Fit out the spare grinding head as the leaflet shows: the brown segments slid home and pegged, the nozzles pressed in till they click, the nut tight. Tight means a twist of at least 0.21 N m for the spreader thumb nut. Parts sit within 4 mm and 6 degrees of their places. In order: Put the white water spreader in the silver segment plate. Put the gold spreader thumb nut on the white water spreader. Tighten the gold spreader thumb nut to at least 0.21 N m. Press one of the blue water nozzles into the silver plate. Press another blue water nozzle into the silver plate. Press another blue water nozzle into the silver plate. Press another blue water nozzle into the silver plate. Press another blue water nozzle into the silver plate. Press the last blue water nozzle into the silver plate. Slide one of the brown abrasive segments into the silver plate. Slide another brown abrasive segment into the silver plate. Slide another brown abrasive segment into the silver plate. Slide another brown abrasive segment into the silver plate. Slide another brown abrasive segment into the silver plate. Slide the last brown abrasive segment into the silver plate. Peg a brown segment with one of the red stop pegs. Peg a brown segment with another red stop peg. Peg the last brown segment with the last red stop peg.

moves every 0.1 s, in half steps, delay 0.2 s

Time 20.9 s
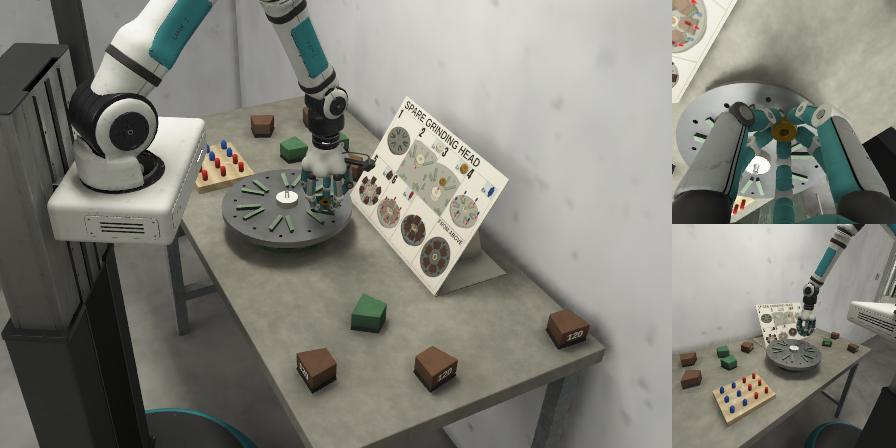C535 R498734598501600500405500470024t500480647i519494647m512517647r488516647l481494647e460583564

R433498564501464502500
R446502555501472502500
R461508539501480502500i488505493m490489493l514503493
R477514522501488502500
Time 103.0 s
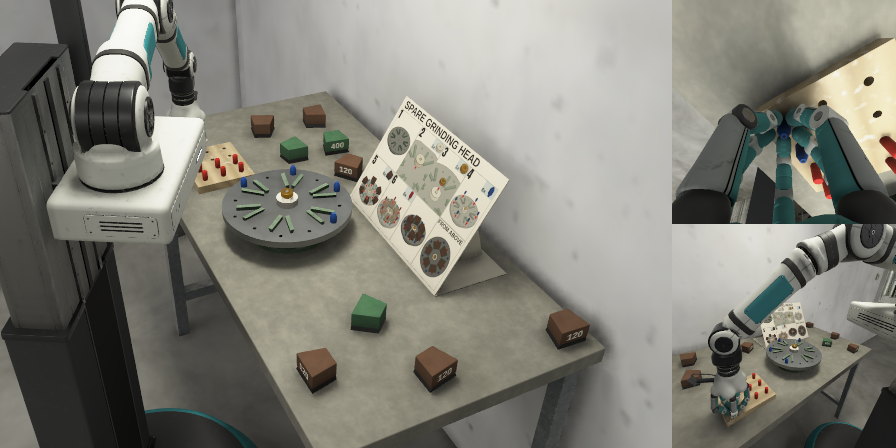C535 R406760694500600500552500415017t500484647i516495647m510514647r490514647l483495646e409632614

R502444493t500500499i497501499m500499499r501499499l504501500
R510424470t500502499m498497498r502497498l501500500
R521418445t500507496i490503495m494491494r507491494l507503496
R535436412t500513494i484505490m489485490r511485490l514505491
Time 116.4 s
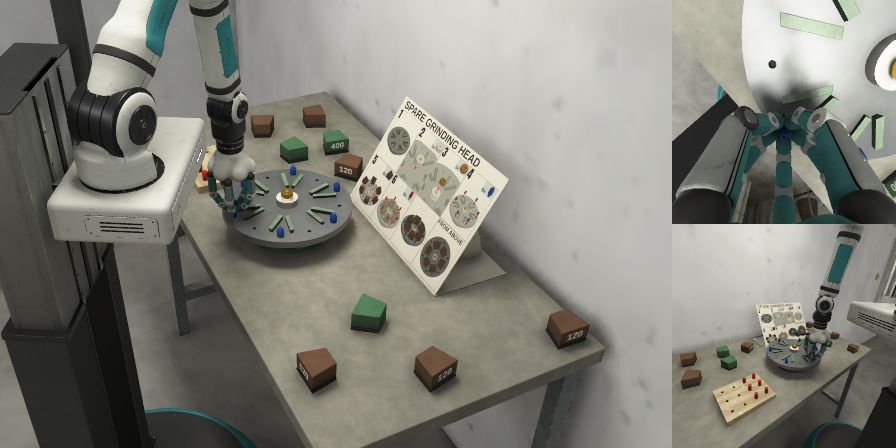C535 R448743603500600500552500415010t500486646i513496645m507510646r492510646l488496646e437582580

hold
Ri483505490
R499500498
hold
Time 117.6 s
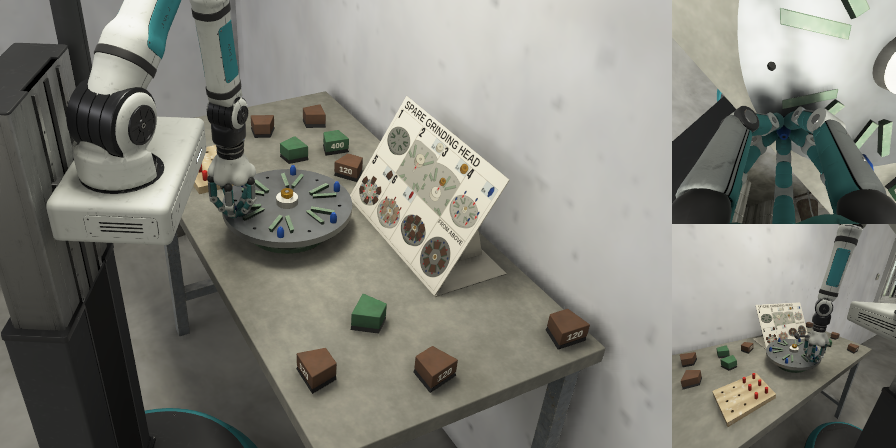C535 R448746603500600500552500415010t500486645i513496646m507510646r492510646l488496646e438584583

hold
R500502500t500506496i491502495m494492494r505492495l510503494
R500498500t500499500i499500500m500499500r500499500l501500500
Ri501500500m501500500r500501500l499500500
R499498498m501500500
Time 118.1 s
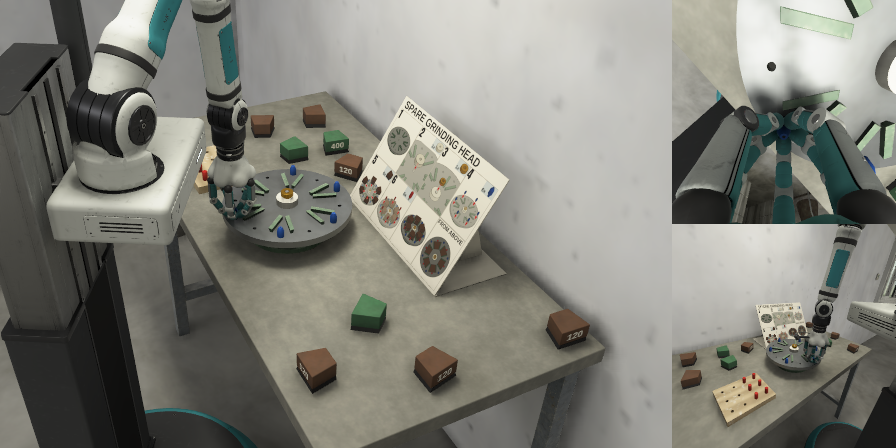C535 R448747603500600500552500415011t500486645i513496646m508511646r492510646l487496646e438585583

R499494498t500500499i501500499m500500499r500500499l500500499
R500488497t500499499m500501499r500500499l499500499
R504468495t500495499i504498499m503504499r497504499l495498499
R512452486t500490501i508497501m506509500r493509500l490497500
R537450460t500488501i512496501m508510500r492511500l488496500
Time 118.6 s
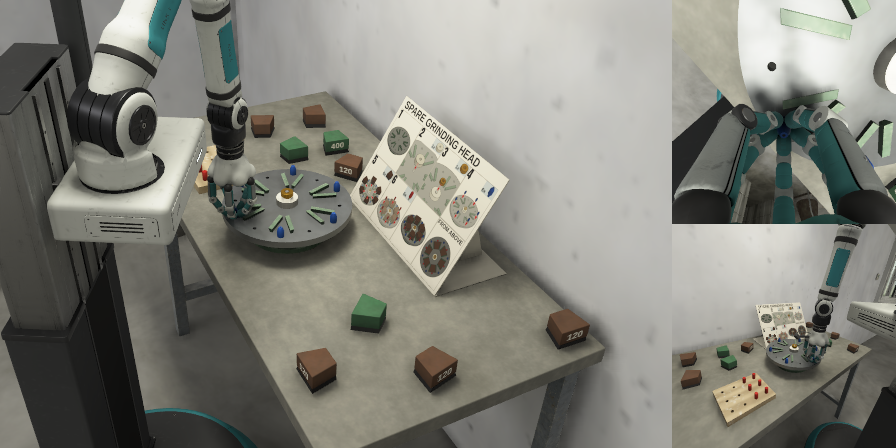C535 R448745603500600500552500415015t500484645i515495645m509512646r491512646l485495646e437582580

R564460435500498500500t500488501i513496501m508511501r492511501l488496501
R583478417t500488501i513496501m508510501r493510501l489496501
R591496408t500488501i512496501m507510501r493510501l489496501
R594508405500498500500t500488500i512496500m507510500r493510500l488496500
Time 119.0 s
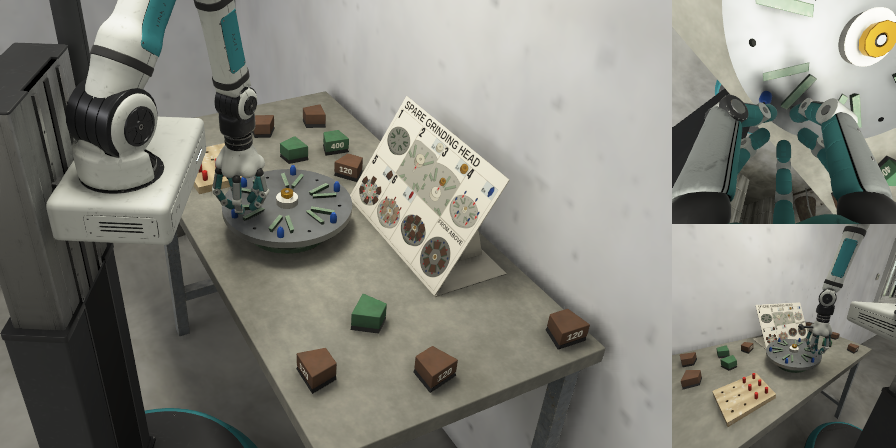C535 R456736596500600501553500415038t500472646i525492646m516521646r484522646l474492646e440576570

R593514404499496498500t500489500i511496500m507510500r493510500l488496500
R593514404t500491500i510497500m506509500r494509500l490497500
R594514405497498500500l493498500
R594514405497496500500
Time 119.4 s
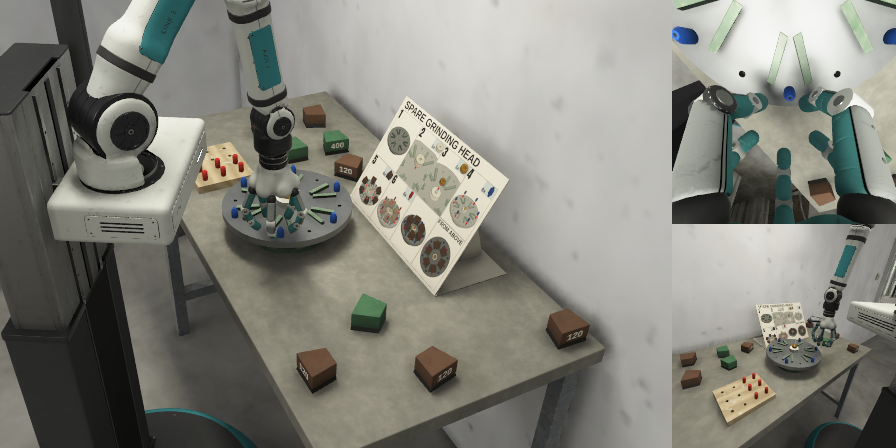C535 R476737576500600501554501416067t500457647i539487647m524533647r476533647l461487647e454577558

R593516404m501501500
R591516405499498498500
R591514405499498498500
R593514404
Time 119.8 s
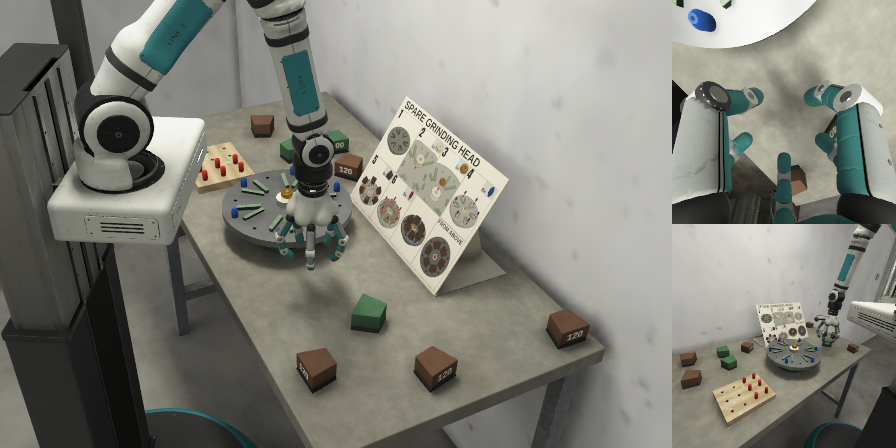C535 R496740556499600501556501417080t500452647i545485647m528539647r472539647l455485647e466581545

R594514405499496498500
R593514407
R593514407499498498500
R591514405499498498500
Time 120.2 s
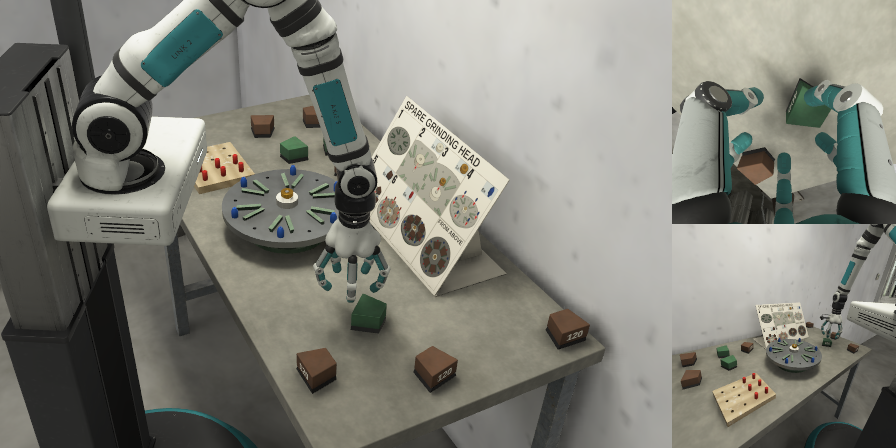C535 R516744536499600501557501418080t500452647i545485647m528539647r472539647l454485647e476587532

R590514406
R581516415499498498500
R574516425
R561514438499498498500
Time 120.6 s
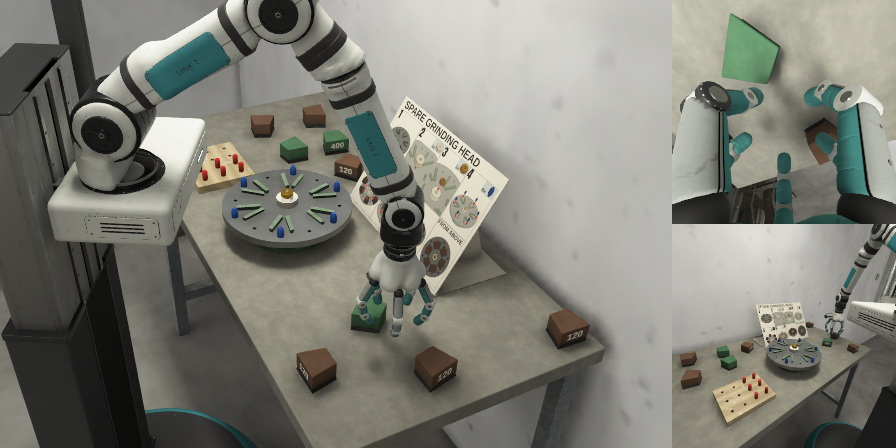C535 R539747513499600501559501419080t500452647i545485647m528539647r472539647l454485647e485600517

R548512450
R532514466
R521514477
R509508488
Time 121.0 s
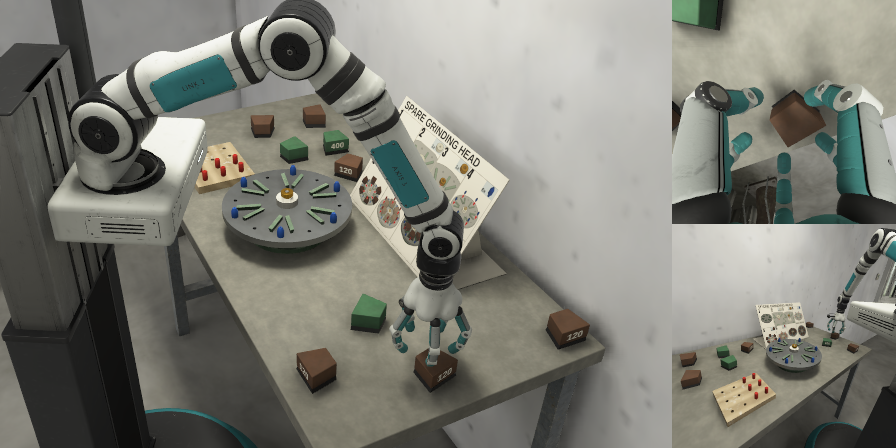C535 R550751502499600501560501420080t500452647i545485647m528539647r472539647l454485647e489607512

hold
hold
hold
hold
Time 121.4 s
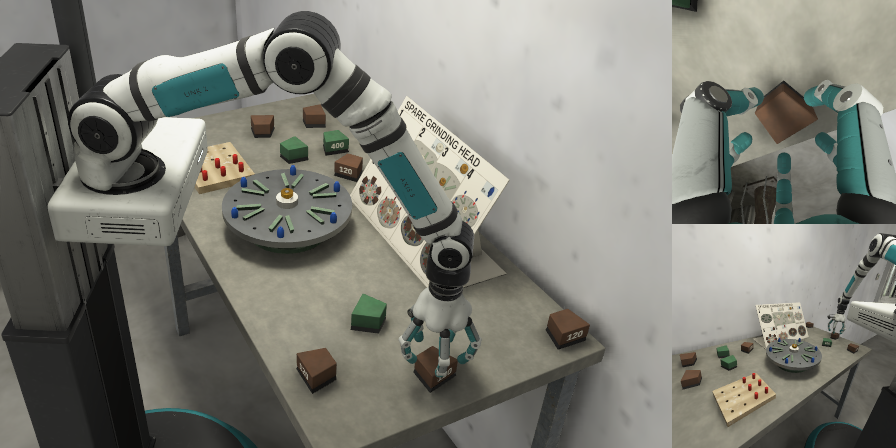C535 R553753499500600500560501420080t500452647i545485647m528539647r472539647l454485647e490611511

hold
R496498501
hold
hold
hold
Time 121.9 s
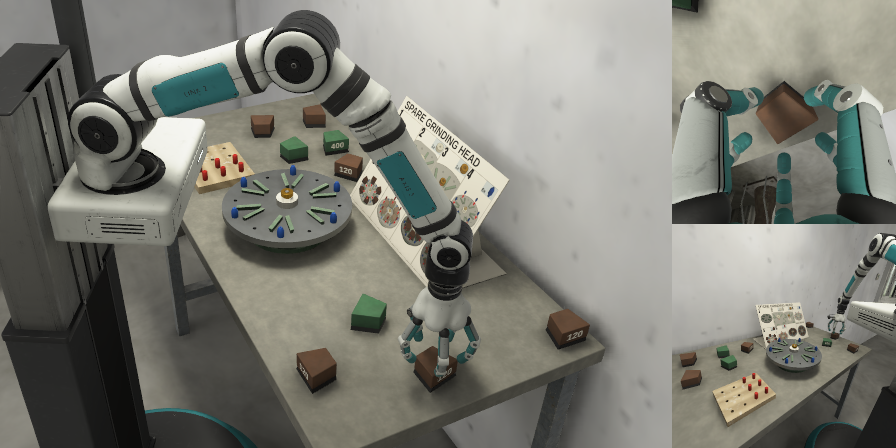C535 R553753499500600500560500420080t500452647i545485647m528539647r472539647l454485647e490610511

R500520497500496500500
R502540496500492500500
R500542497
R499530498499498498500
R497514500
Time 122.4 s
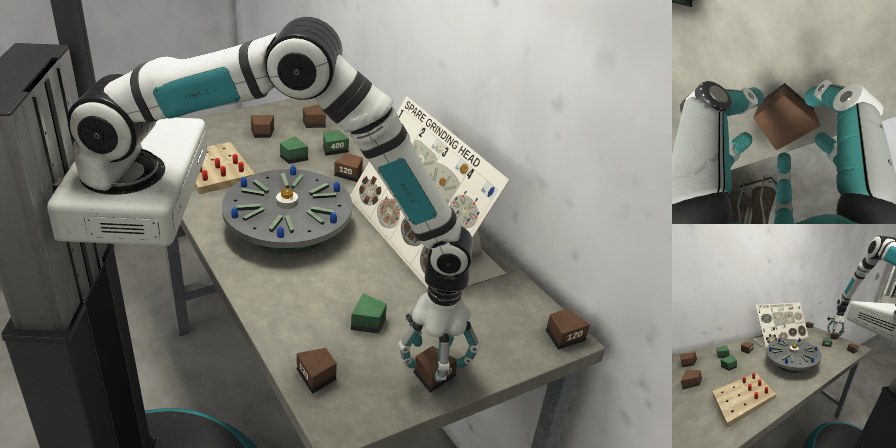C535 R553757499500600500562500421080t500452647i545485647m528539647r472539647l454485647e492614511

hold
hold
Rt500502500i498501500m499498500r501498500l502501500
Rt500505500i495502500m497495500r503496500l505502500
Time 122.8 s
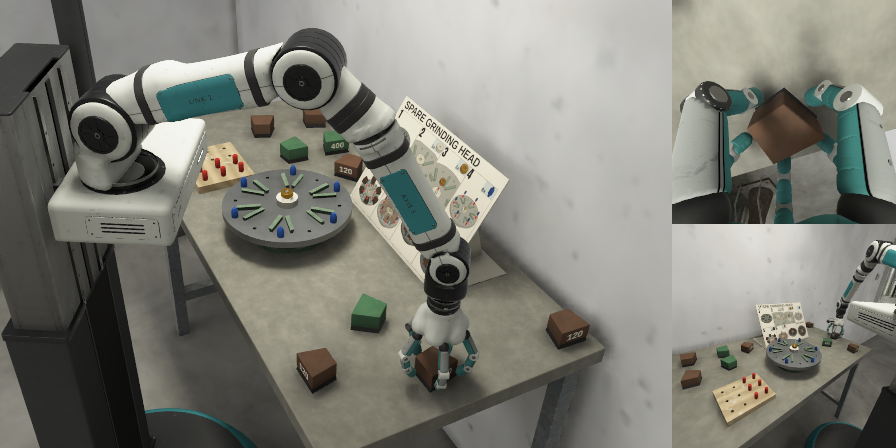C535 R554761499500600500563500422080t500452647i545485647m528539647r472539647l454485647e493617510

Rt500509500i492503500m495493500r505493500l508503500
Rt500511500i490503500m494491500r506491500l510503500
Rt500511500i489503500m493491500r507490500l511503500
Rt500505500i495501500m499499500r501498500l505501500
Rt500505498i495502498m495493497r504494497l505502498
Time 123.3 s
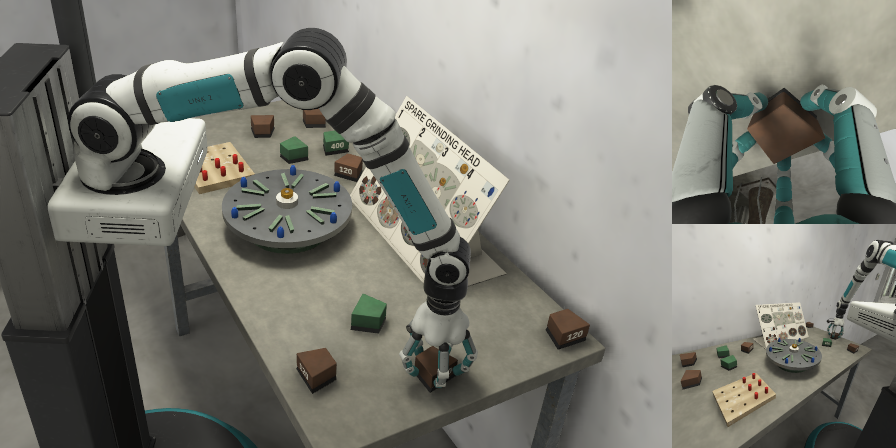C535 R554761499500600500563500422065t500460647i538488647m524533647r476533647l461488647e493617510

Rt500511495i488504494m492487493r508487493l511504494
R499496498t500514493i483505492m488482491r512482491l516505492
R499472498i485505493m490483492r510484493l515505494
R498444501m492484493r508485494
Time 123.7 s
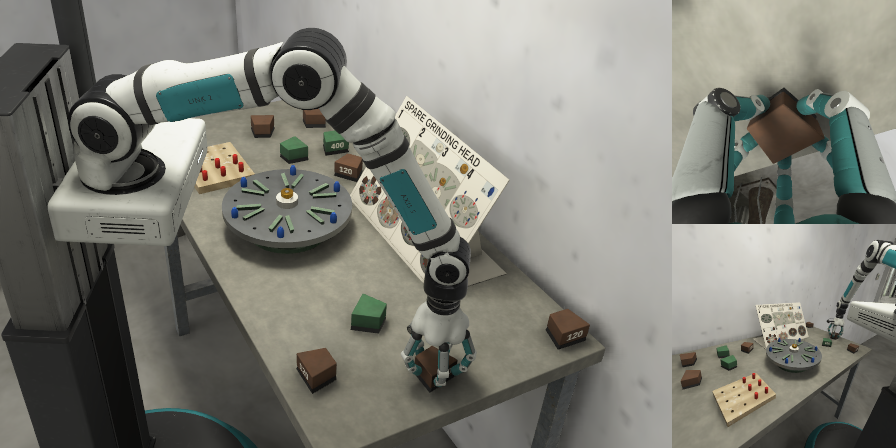C535 R554761499500600500563500422060t500462647i534489646m521531647r478531646l466489646e493617510

R496416508500498500500m493484494
R488406524500494500500m494484494r506485494
R475426561500488500500
R460458597501480502500
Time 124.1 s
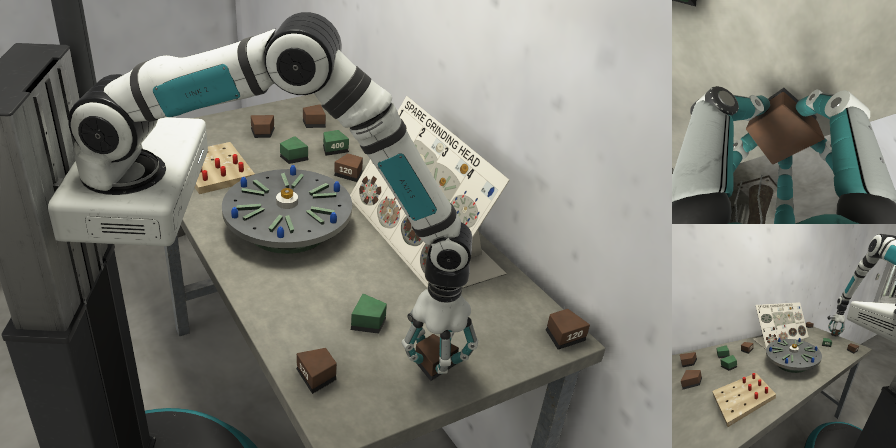C535 R553751499500600500563500422058t500462646i533489645m520530646r480530645l467489645e490609511

R454476613501476502500
R454480616500476500500t500515495i486504494m495483494r505484494
R454482616500478500500
R453484614501478502500
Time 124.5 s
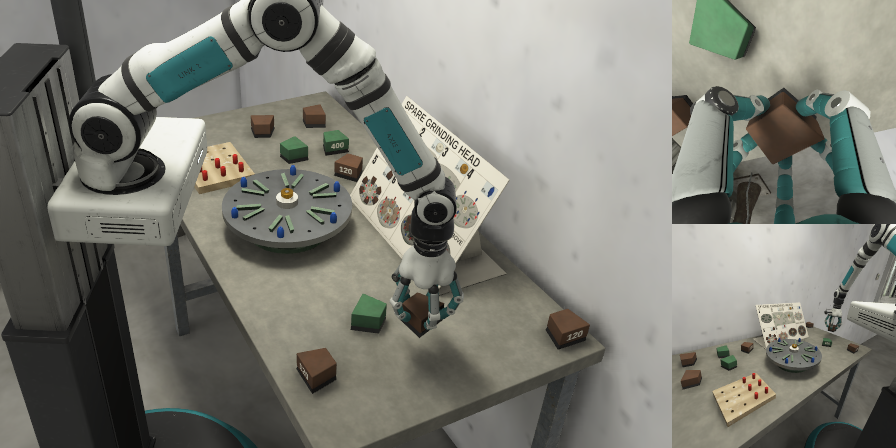C535 R546740517500600500573500431058t500462646i533489645m520530646r480530645l467489645e484597522

R453484614501476502500
R453484614501476502500m495483494r504484494
R453482614503476500500
R454482613502476499500
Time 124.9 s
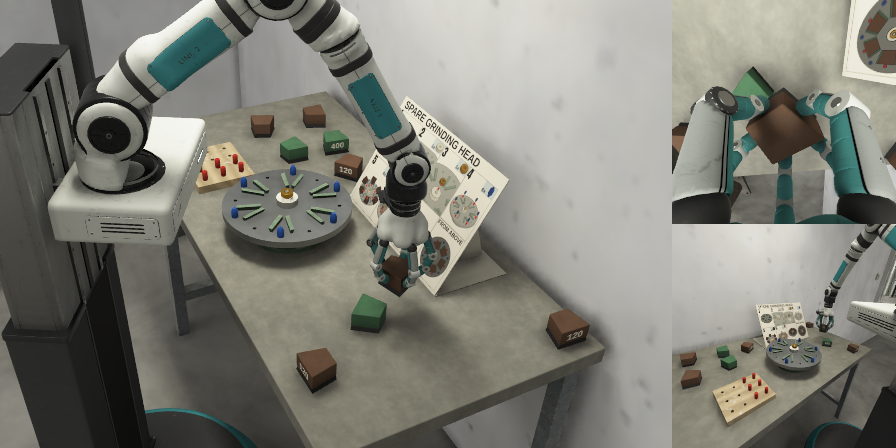C535 R537738543500600499584500445058t500462646i533489645m520530646r480530645l467489645e479591536

R454484613500476500500t500515495m496482494r503483495
R453484614501476502500
R453482614503476500500
R453482612503478500500
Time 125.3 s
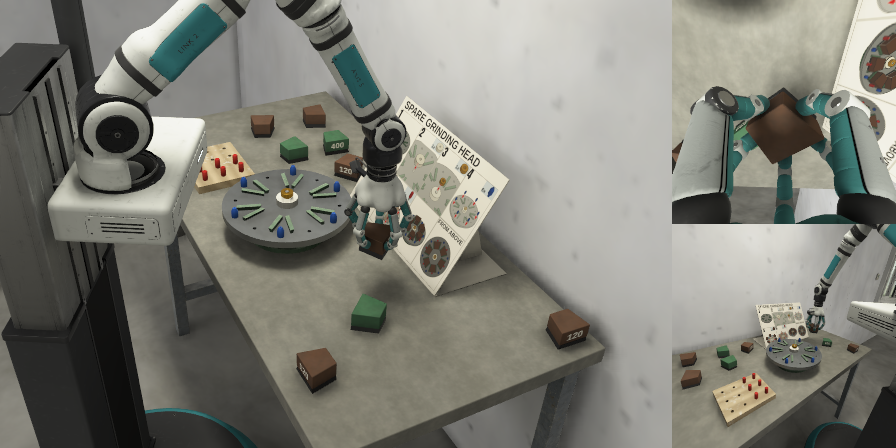C535 R527735568501600499592499461058t500461646i533489645m520530646r480530645l467489645e472588549

R453484612501478502500m497483494r502484494
R455488610501476502500
R459494603502478499500
R464502589502482499500m498482494
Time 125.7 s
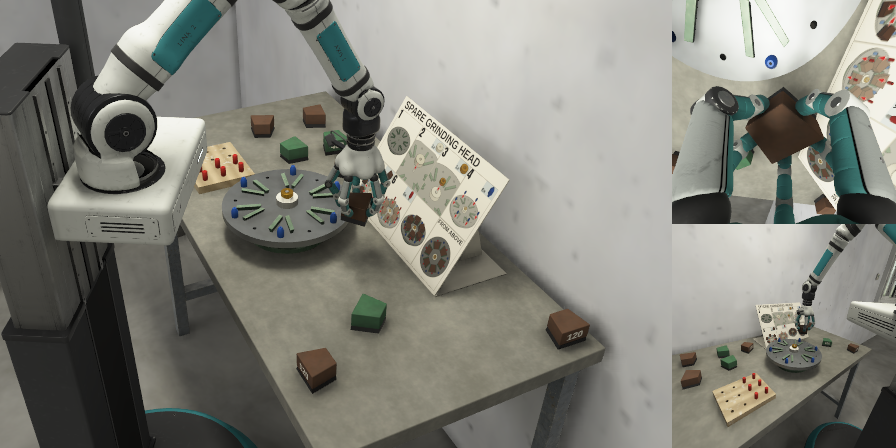C535 R517732593500600499597500478058t500461646i533488645m520529646r480529646l467488645e466587561

R472514566501486502500
R479524545501490502500m499482494r501483495
R489528523
R496524508
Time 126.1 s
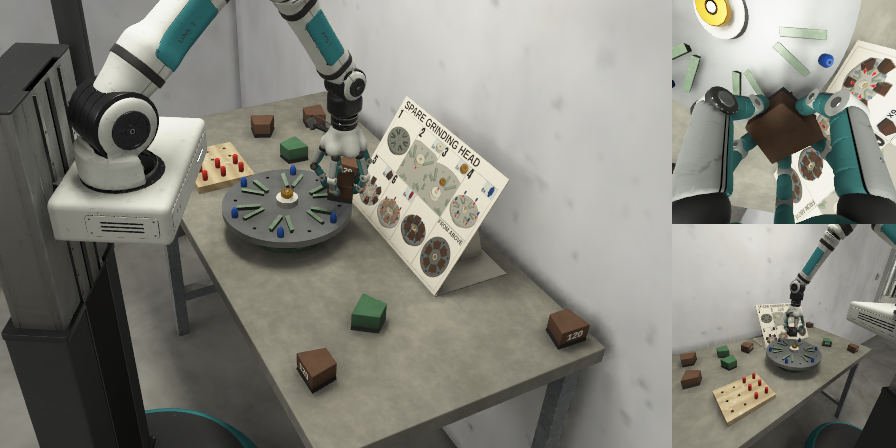C535 R509733613500600499600500492058t500461646i533488645m521529646r480529645l467488645e462590571

R498514497
R498502497
hold
Rt500516494i486506494m499483494r500483495
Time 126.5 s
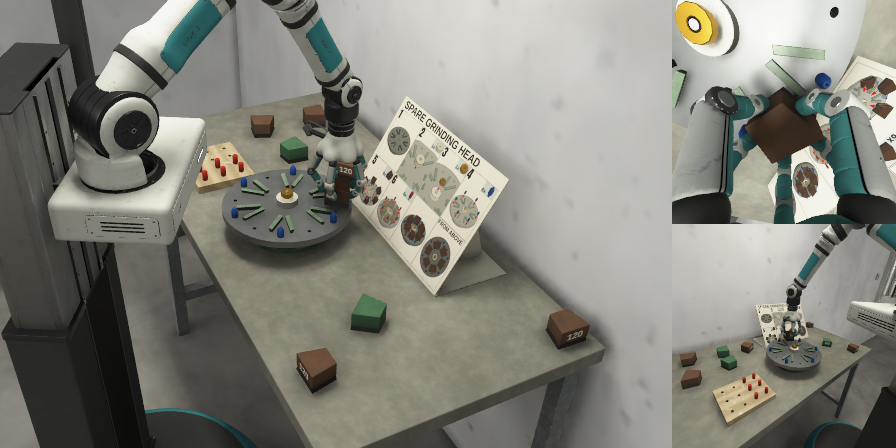C535 R508739616500600500600500494058t500461646i533488645m521529646r480529645l467488645e463594575

R499498498
R499506498
R498512497
R496512498m500482495r499483495
R493510498
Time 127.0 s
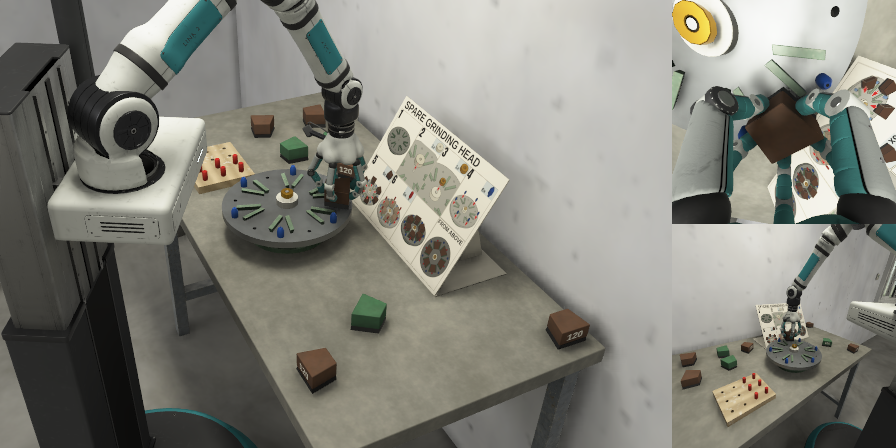C535 R508740616500600500600500494058t500461646i533488645m521529646r479529646l467488645e464595575

R484504499
R477500499
R470496500
R467496499
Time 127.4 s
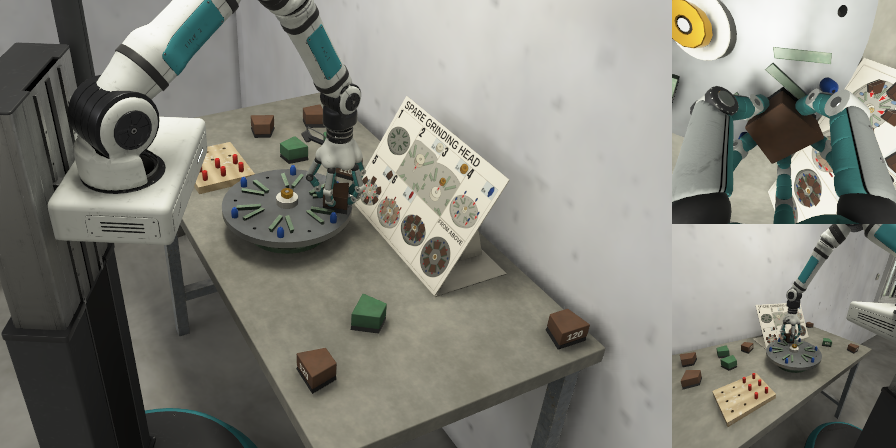C535 R507743616500600500600500493058t500461646i533488645m521529646r479529646l467488645e464596576

R472496499
R477496499
R483496500
R487496500
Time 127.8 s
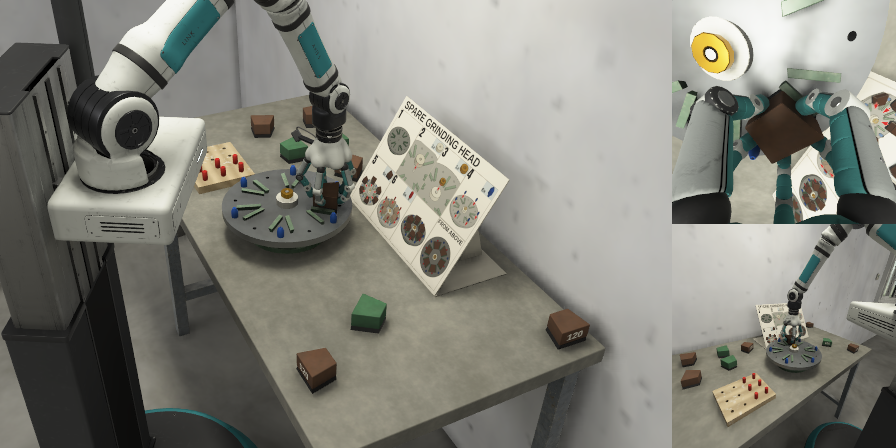C535 R501743617500600500600500493058t500461646i533488645m521529646r479529646l467488645e461594577

Rt500517494m500482494l515505494
hold
hold
R494498499t500508498i493502498m498492498r502492498l508502498
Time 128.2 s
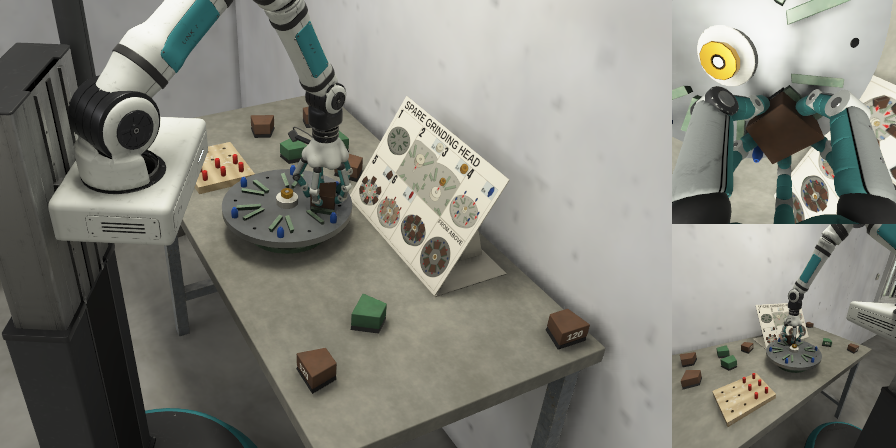C535 R500743617501600500600499494058t500462646i533489645m521530646r479530646l467489645e460594577

R496498498t500499500i500499500m500499500r500499500l500499500
R499498498i501499500m501500500r499500500
R502500499t500499500l499499500
R500498500t500499500i501500500m502500500r499500500
R499494498t500499500i501500500r499500500l499500500
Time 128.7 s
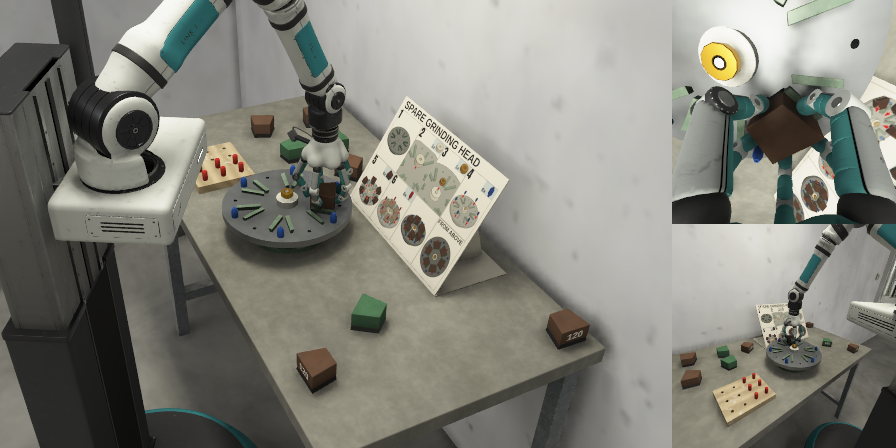C535 R500743617500600500600500494061t500460646i534489646m520532647r479532646l465489646e461594577

R499476498t500495500i505499500m504504500r496504500l496499500
R499458498t500491500i510497501m508508500r493508500l490497500
R498456497t500493500m506507500r494506500
R498464497t500497500i507498501l494498500
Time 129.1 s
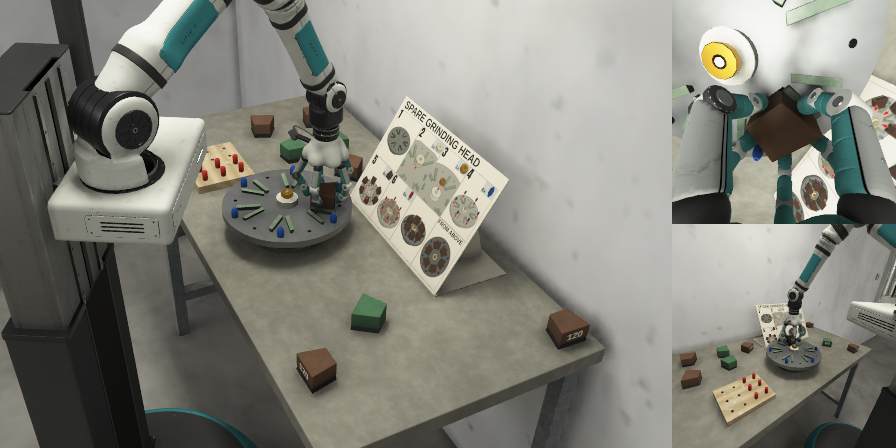C535 R500741617500600500600500494065t500458647i536488646m523533647r477533646l463488646e460593576

R499478498m501501500r499501500
hold
hold
hold
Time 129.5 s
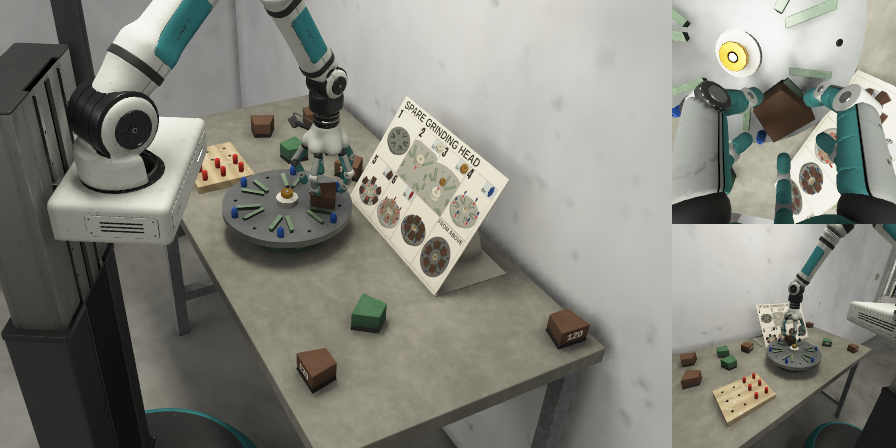C535 R500734617500600500600500493080t500452647i545485647m528539647r472539646l455485646e458588574

B499503500
B497507500
B494513500
B491519500
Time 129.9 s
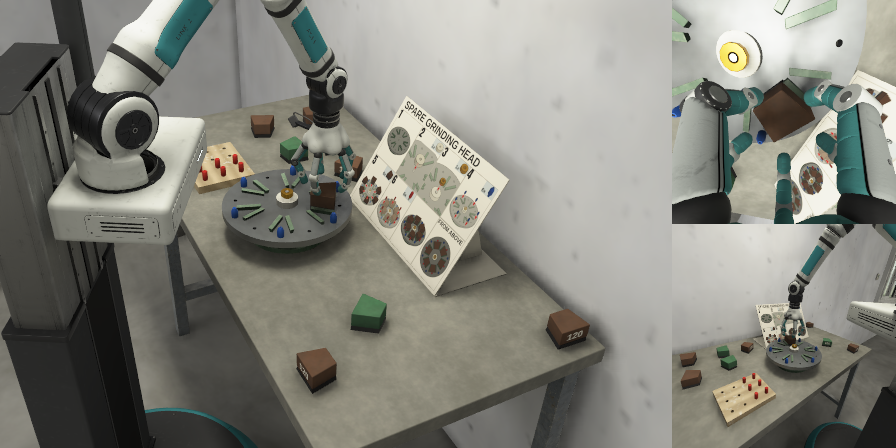C535 R500734617500600500600500493080t500452647i545485647m528539647r472539646l455485646e457588574

B489524500
B487528500
B486532500
B484536500
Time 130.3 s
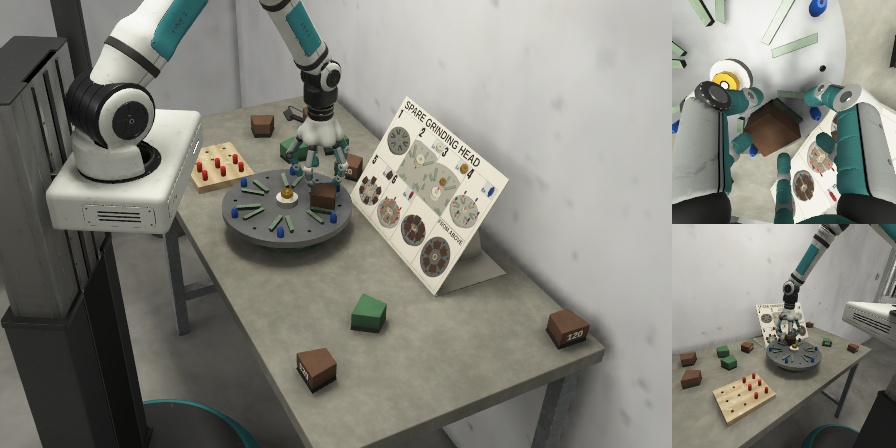C535 R495734628500600500600500494080t500452647i545485647m528539647r472539646l455485646e453589585

B482539500
B481542500
B480544500
B479545500
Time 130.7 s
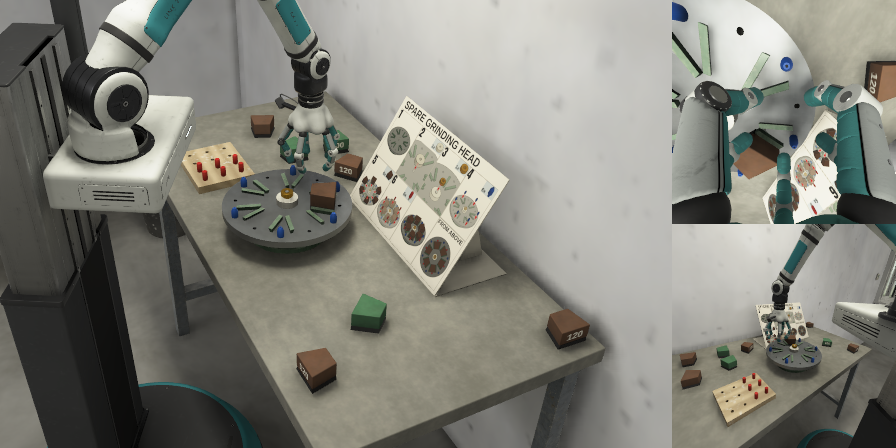C535 R489734645500600500600500493080t500452647i545485647m528539647r472539646l455485646e446589602

B479546500
B479547500
B479546500
B480545500
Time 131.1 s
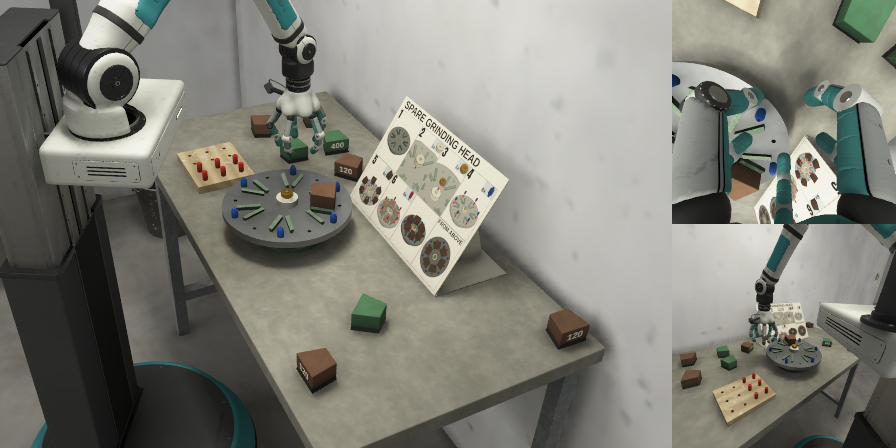C535 R481734666500600500600500493080t500452647i545485647m528539647r472539646l455485646e438588622

B480543501
B481541501
B483538500
B485535500
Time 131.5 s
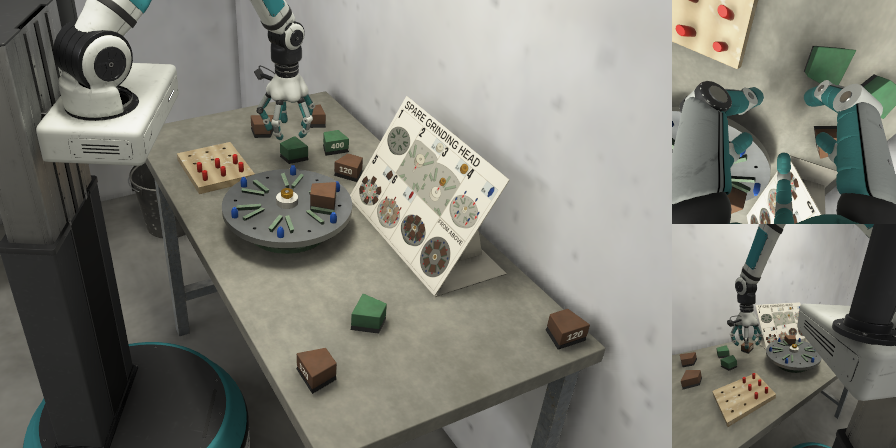C535 R474734683500600500600500494080t500452647i545485647m528539647r472539646l455485646e433588637

B486531500
B488527500
B490522500
B492517500
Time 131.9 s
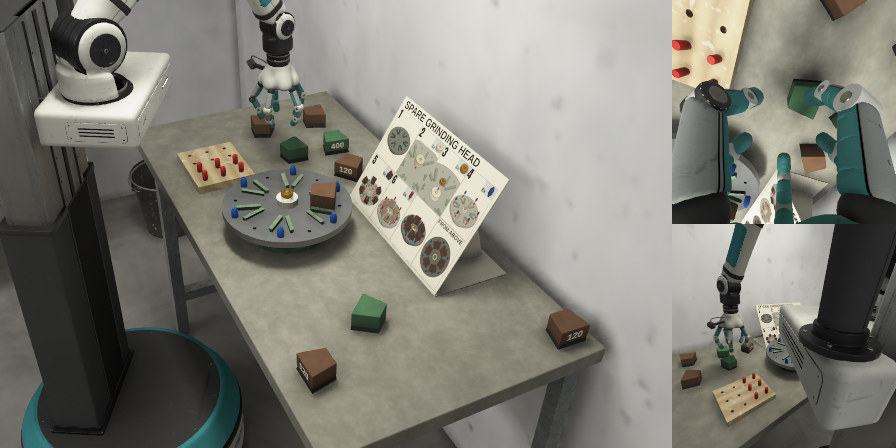C535 R468734698500600500600500494080t500452647i545485647m528539647r472539646l455485646e426588653

B495512500
B497506500
hold
hold
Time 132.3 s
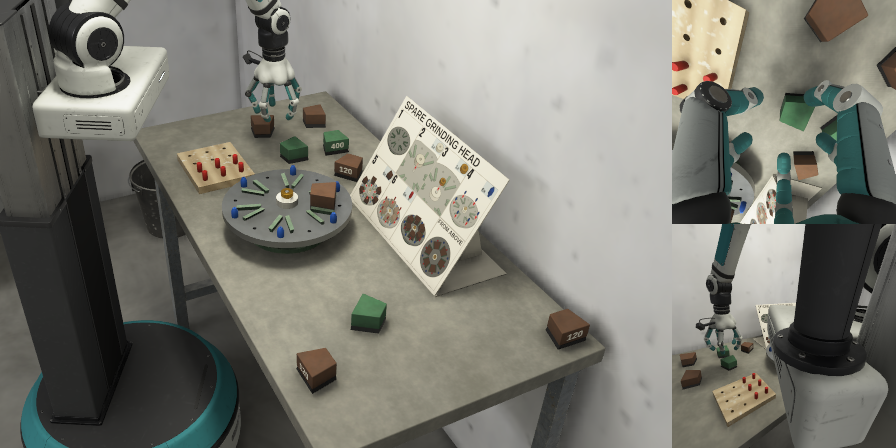C535 R465734705500600500600500494080t500452647i545485647m528539647r472539646l455485646e423588661

hold
hold
hold
hold
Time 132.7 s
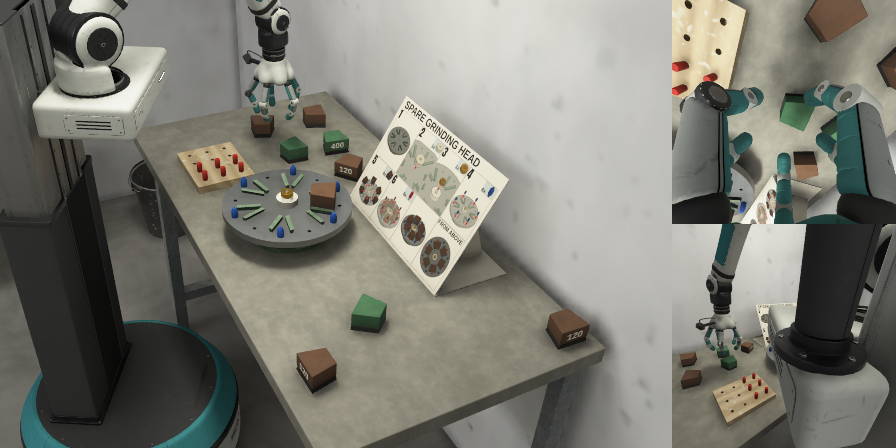C535 R465734704500600500600500494080t500452647i545485647m528539647r472539646l455485646e423588661

hold
R516496488500494500500
R537498480500488500500
R562508469500482500500
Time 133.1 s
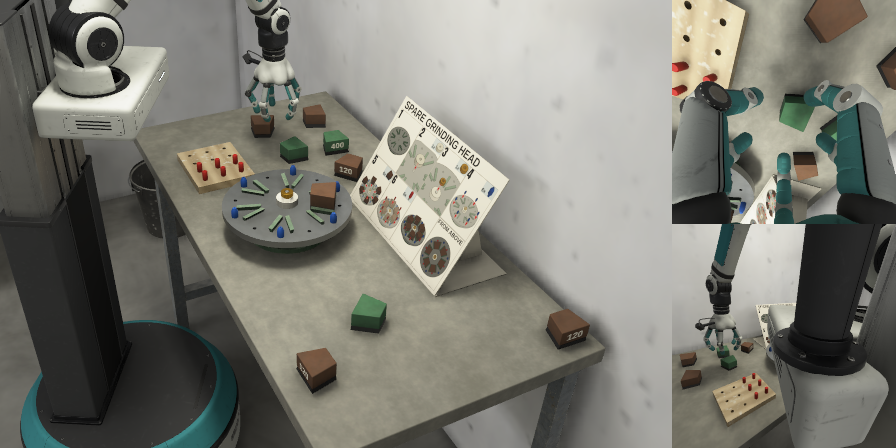C535 R466734704500600500600500494080t500452647i545485647m528539647r472539646l455485646e423588661

R580520461500476500500
R593528454500472500500
R598534450502470499500
R598536450502468499500
